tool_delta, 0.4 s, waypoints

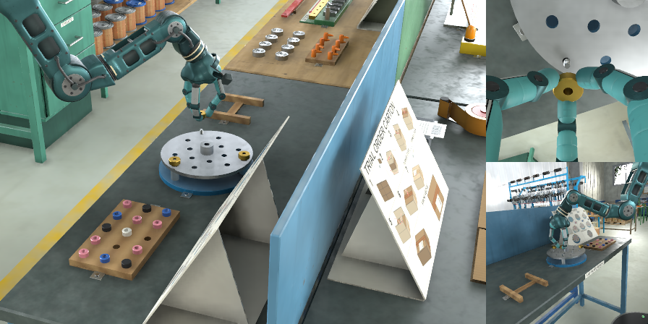R -92 829 1666, 0 100 0, -96 0 -27, 20, tips 0 -17 152, 16 9 152, -17 10 152. Base. Camera 940, 1 50 86, 100 -1 0

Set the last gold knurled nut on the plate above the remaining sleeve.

R500500504500500500485t499518490i475489485m526484482 B500500501
